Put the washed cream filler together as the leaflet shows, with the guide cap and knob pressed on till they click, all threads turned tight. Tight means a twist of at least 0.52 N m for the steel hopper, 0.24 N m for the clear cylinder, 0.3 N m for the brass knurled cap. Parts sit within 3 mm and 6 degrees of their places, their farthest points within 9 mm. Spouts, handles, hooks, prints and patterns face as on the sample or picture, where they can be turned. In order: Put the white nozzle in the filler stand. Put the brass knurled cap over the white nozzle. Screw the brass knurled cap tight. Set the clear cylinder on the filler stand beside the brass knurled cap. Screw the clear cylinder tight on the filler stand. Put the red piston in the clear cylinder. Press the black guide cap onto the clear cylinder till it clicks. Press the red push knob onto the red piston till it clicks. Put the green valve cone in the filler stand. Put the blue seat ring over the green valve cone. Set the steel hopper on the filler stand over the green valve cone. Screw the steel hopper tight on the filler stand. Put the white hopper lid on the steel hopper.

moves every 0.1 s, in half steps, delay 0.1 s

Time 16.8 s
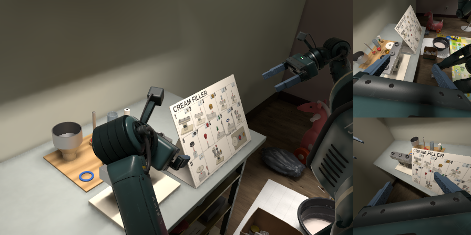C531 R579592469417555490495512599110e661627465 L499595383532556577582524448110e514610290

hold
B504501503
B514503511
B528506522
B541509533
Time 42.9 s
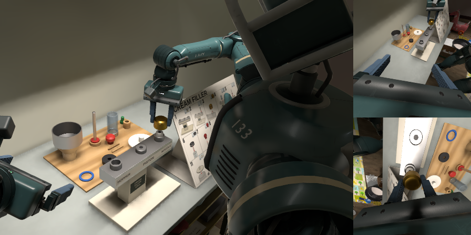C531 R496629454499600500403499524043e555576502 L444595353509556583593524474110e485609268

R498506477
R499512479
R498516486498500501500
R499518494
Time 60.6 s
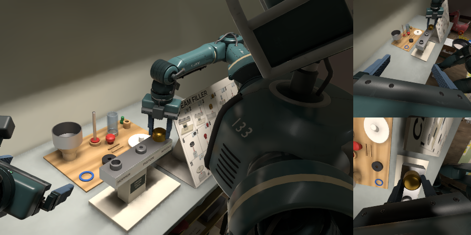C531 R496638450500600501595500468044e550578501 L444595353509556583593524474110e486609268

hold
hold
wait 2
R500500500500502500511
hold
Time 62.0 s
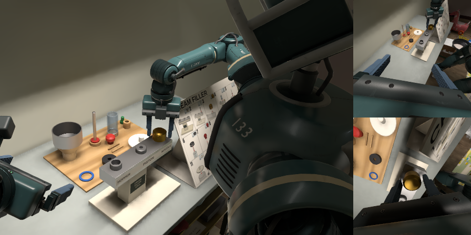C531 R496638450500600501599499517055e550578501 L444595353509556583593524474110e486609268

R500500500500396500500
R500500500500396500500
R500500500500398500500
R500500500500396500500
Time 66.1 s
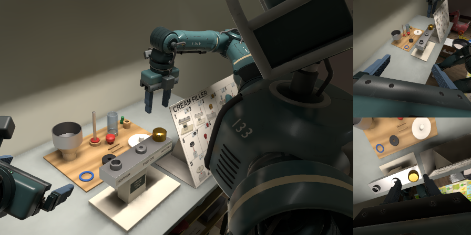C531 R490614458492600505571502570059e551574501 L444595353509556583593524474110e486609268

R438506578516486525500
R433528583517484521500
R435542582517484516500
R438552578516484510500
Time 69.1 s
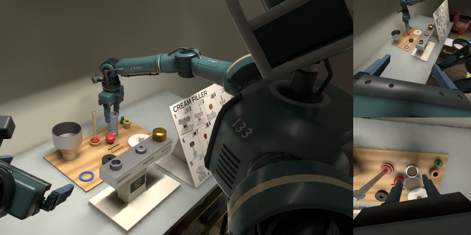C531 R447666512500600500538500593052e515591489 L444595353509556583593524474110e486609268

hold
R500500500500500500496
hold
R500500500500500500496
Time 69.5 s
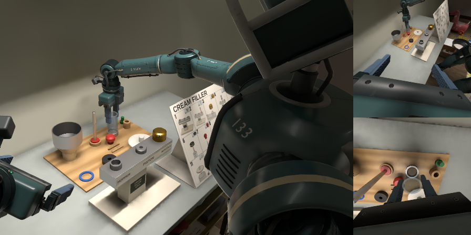C531 R447666512500600500538500593044e515591489 L444595353509556583593524474110e486609268

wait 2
R500484500
R501468497501498502500
R502452490503490505500
R507448481506482508500
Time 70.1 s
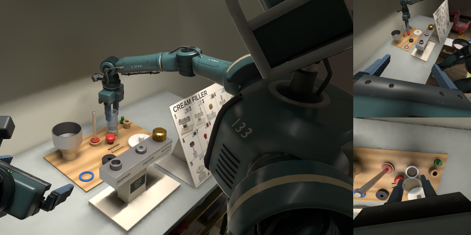C531 R447660511498600501535500594044e518588491 L444595353509556583593524474110e486609268

R513450472510474511500
R514456464513470514500
R516460459513468514500
R515464457512466512500
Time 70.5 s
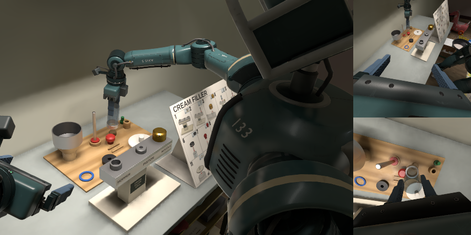C531 R450651504488599509515493599044e530583497 L444595353509556583593524474110e486609268

R515468457512466512500
R515470457512466512500
R515472457513466509500
R517472457514466507500
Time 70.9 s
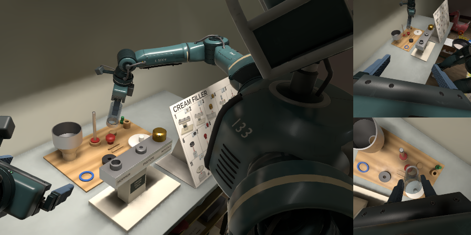C531 R454644495477596515491483598044e540580500 L444595353509556583593524474110e486609268

R517474457514466507500
R517474457512464506500
R518474454511464504500
R518474454512464501500
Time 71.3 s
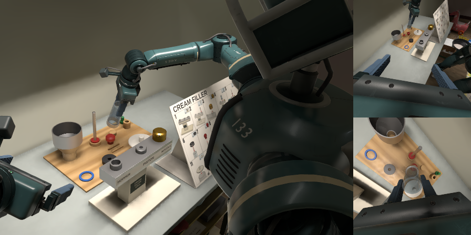C531 R458639486468593517467473590044e545579501 L444595353509556583593524474110e486609268

R518474454511464499500
R521474455509464496500
R521474455510464493500
R520474453509464491500
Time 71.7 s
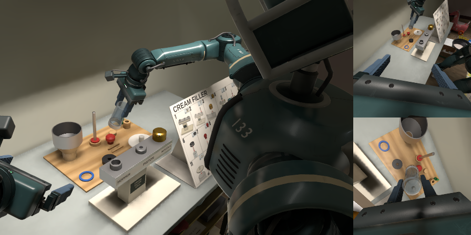C531 R462633476466593516444467576044e547578501 L444595353509556583593524474110e486609268

R522474452506464490500
R522476452506466488500
R522476454505466487500
R522476454502466486500
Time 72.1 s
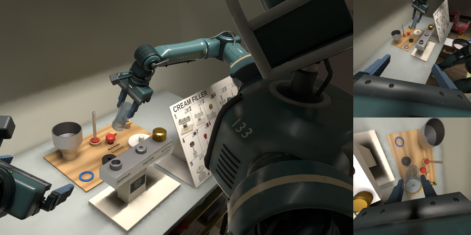C531 R467628466470595512424469557044e546577501 L444595353509556583593524474110e486609268

R524476453501466484500e481488498 Le500500500
R524476453500466482500
R524474453500466482500
R525474450500466482500
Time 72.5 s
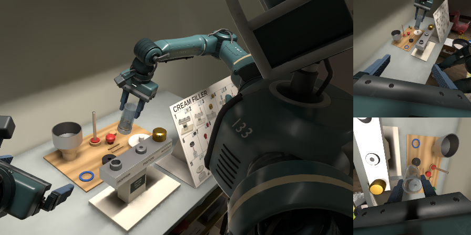C531 R472623456480598506408479535044e541575500 L444595353509556583593524474110e486609268

R525474450500468480500
R527476450500468480500
R527478450498468481500
R527482450496472482500
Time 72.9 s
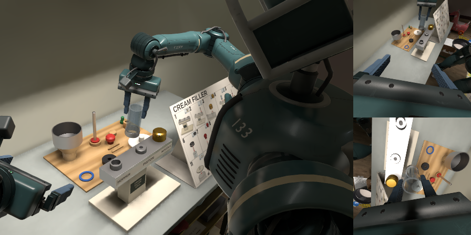C531 R478618445493600503401493511044e533574498 L444595353509556583593524474110e486609268

R521490461497480488500
R514498473498488492500
R507502486
hold
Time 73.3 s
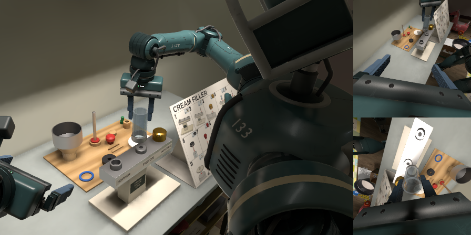C531 R481617439500600501400500501044e528573497 L444595353509556583593524474110e486609268

R500500500500500500500
hold
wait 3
R504502485500500500504
R509506472
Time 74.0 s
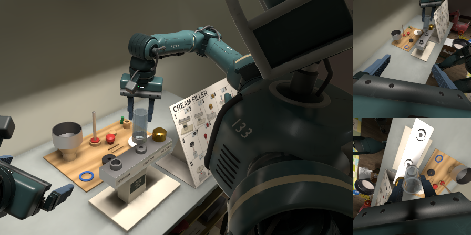C531 R482617438500600501400500501044e527573496 L444595353509556583593524474110e486609268

R510512471
R508514479
R504518489
R501520497498504501500
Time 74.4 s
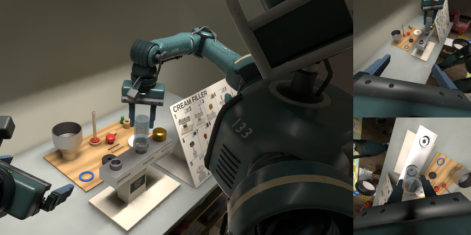C531 R483620433500600501400500501044e524574495 L444595353509556583593524474110e486609268

R500514500498528501500
R500504500500556500500e503492501
R500502500500582500500
R500502500500600500500
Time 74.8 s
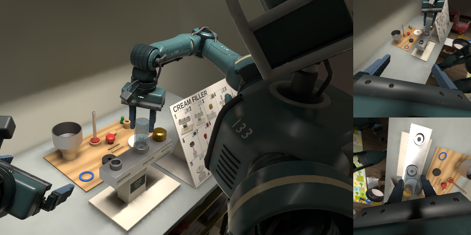C531 R483622434500600500407500537044e525574496 L444595353509556583593524474110e485610268

R500502500500608500500
R500502500500608500500
R500502500500608500500
R500502500501610502500e504492503
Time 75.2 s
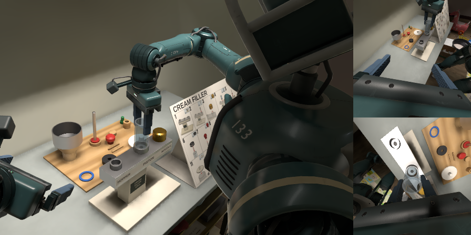C531 R483622434501600500460500592044e525574495 L444595353509556583593524474110e485610268

R500502500501610502500
R500502500501608502500
R500502500501610502500
R500502500501610502500
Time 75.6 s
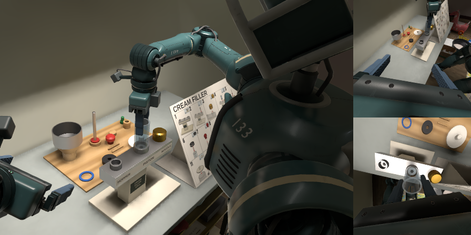C531 R483622434501600500539500592044e525573496 L444595353509556583593524474110e486609268

R500502500501608502500 L500500500
R500502500501608502500e503494501
R500502500501610502500
R499502498501606502500
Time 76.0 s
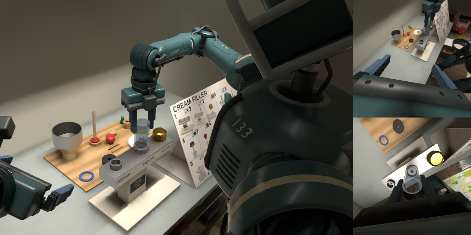C531 R483622434501600499593500537044e526573496 L444595353509556583593524474110e486609268

R500502500501594502500
R500502500501572502500
R500502500501540502500
R500502500501516502500
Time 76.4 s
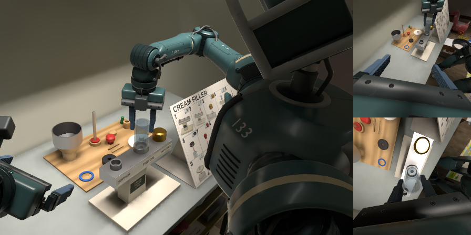C531 R483622434500600499599500485044e526573496 L444595353509556583593524474110e486609268

hold
hold
R500502500501498502511
hold
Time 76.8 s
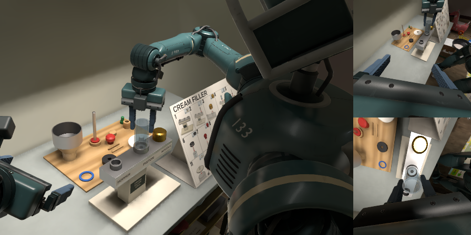C531 R483622434500600499599500483046e526573496 L444595353509556583593524474110e486609268

hold
hold
R500500500500496500500
R500500500500472500500
